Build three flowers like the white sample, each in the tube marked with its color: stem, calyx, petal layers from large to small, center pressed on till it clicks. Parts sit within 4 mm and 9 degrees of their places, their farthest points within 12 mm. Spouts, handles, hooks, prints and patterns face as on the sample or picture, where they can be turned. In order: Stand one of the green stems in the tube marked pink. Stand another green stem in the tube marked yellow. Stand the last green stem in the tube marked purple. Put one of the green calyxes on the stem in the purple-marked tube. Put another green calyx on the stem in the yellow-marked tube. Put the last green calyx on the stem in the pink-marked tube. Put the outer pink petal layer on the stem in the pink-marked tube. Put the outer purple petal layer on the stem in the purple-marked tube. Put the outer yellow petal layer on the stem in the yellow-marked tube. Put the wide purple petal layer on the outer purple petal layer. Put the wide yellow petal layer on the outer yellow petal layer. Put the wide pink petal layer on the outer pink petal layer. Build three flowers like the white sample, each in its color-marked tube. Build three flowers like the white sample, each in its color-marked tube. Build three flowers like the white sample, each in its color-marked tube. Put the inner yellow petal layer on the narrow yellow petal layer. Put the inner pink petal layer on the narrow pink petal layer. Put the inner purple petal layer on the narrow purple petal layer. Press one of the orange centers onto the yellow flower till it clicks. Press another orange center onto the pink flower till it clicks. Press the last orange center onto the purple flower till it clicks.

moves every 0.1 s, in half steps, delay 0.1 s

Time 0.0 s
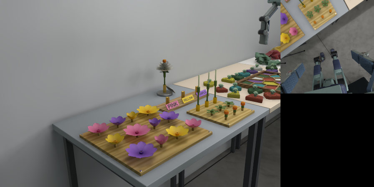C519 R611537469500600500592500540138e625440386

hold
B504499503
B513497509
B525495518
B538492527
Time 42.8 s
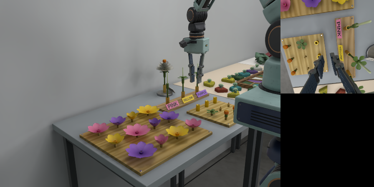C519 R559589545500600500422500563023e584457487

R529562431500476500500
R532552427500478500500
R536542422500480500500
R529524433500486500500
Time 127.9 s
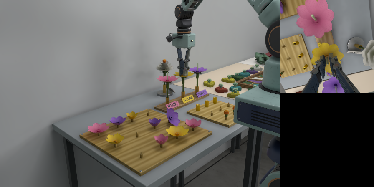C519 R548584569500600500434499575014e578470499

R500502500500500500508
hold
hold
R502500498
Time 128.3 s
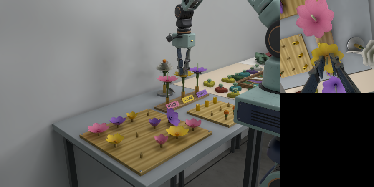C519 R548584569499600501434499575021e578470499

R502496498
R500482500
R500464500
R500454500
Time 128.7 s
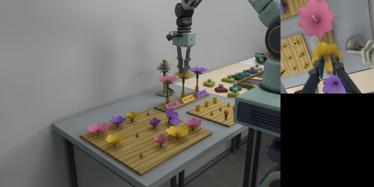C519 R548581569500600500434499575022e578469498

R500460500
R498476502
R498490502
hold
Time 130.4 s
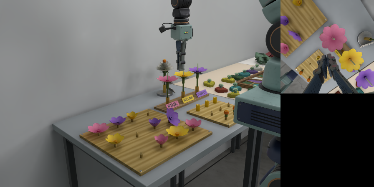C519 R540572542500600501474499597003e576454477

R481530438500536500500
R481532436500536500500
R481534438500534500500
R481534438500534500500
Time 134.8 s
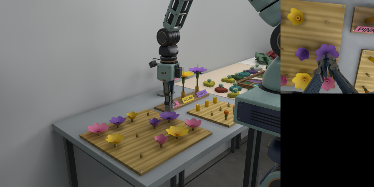C519 R523603503500600500548500588003e555460467

hold
hold
hold
R500502500500514500540
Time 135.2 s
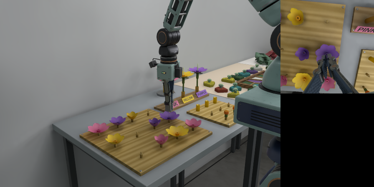C519 R523603503500600500548500588003e555460467

R500504500500526500540
R500506500500524500540
R502508500500516500540
R502506500500508500540
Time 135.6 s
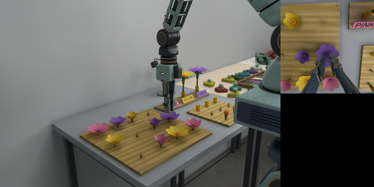C519 R523604503500600500560500580029e554461467

R502502500500504500540
R500500500500502500539
hold
hold
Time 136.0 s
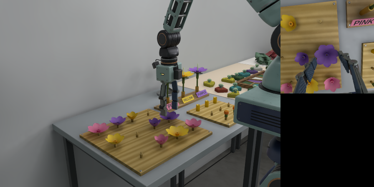C519 R523605503500600500563500578079e553461467

hold
R500508500500498500500
R500516500500496500500
R500522500
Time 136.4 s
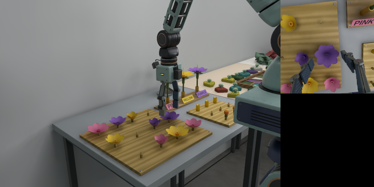C519 R523606503500600500562500578089e553462468

R500524502
R500522502
R500514500
hold
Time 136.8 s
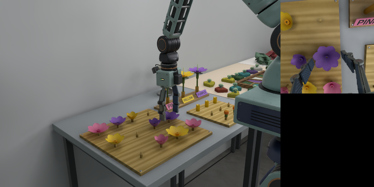C519 R523611503500600500561500579089e551464470

hold
hold
R500500500500500500485
hold
hold
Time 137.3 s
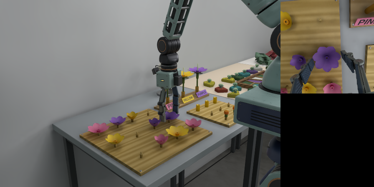C519 R523611503500600500561500579086e551464470

hold
hold
hold
hold
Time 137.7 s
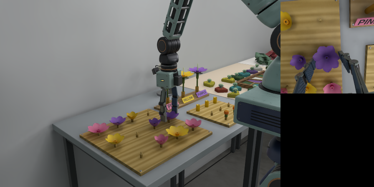C519 R523611503500600500561500579074e551464470

hold
R500494500
R500490500
R500492500
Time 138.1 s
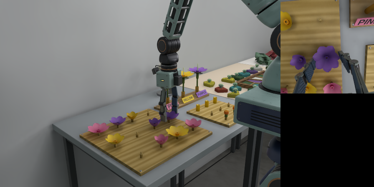C519 R523610503500600500561500579074e551464470

hold
hold
R500500500500500500490
R500500500500500500490
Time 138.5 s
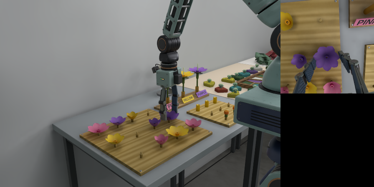C519 R523610503500600500561500579074e551464469

R500500500500500500490
R500500500500500500477
hold
hold
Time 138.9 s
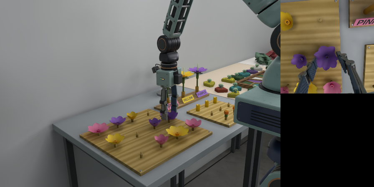C519 R523610503500600500561500579054e551463469

hold
hold
hold
hold
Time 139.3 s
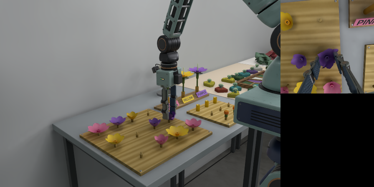C519 R523610503500600500561500579043e551464469

hold
hold
R500498500
R500494500
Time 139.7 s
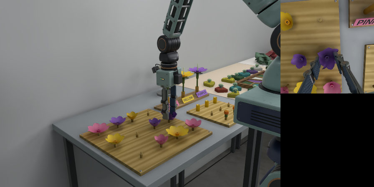C519 R523610503500600500561500579043e551464469

R500488498
R500478498
R500472500
R500480502
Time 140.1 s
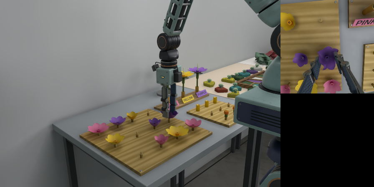C519 R523606503500600500561500579043e554461467

R500492500
hold
hold
hold
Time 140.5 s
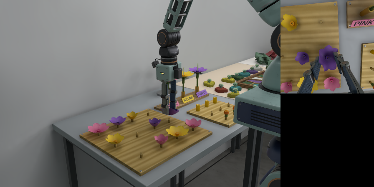C519 R523604503500600500561500579043e554460467

hold
R503492506
R506482511500498500500
R511466523502494502500
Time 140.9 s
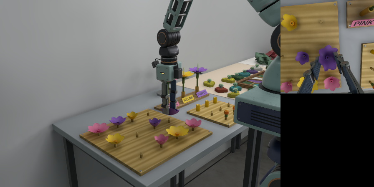C519 R524603504500600500561500579043e555459467

R516452530504488501500
R521440535508478503500
R522434541511470505500
R524434543510468503500e550470481
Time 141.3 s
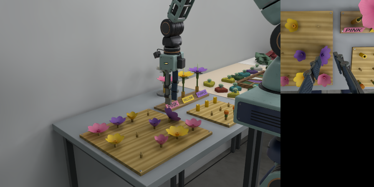C519 R527593510498600504553498585043e562454465

R525434547510466503500e550472481
R525436549511466505500
R527438551511466505500
R528444555510466503500
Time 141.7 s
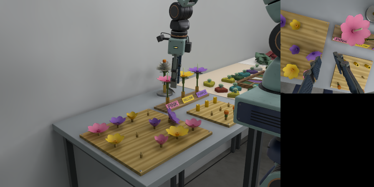C519 R533577521492599512527491596043e577447461

R530448558512468502500
R533456562513468504500
R533462566511468505500
R535470568511468505500
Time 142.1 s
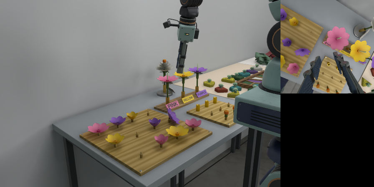C519 R539567533486598517506483598043e584445461

R538476573513466504500
R540486573513466504500
R538494573511466505500
R538498573511466505500
